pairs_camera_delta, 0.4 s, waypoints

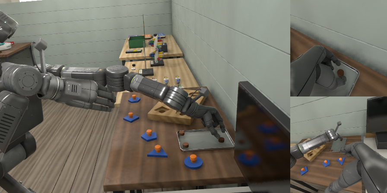R -155 2 767, 9 29 95, 100 -2 -9, 96, tips 15 -12 123, 21 106 124, 4 106 125, -13 107 122, -28 104 102. L 278 133 971, 50 86 -2, -61 34 -71, 18, tips 15 -24 124, 15 -70 126, 7 -43 74, -10 -41 66, -21 -39 59. Camera 1377, -8 -92 -38

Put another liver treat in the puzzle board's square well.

R: position x=+0 y=+0 z=+0 rotation rx=+0.0 ry=+0.0 rz=-0.1 | L: position x=+7 y=+22 z=+15 grip=+1 thumb thumb_x=+0 thumb_y=+0 thumb_z=+0 index index_x=-1 index_y=+0 index_z=-1 middle middle_x=+0 middle_y=+0 middle_z=+0 ring ring_x=+0 ring_y=+0 ring_z=+0 little little_x=+0 little_y=-1 little_z=+0
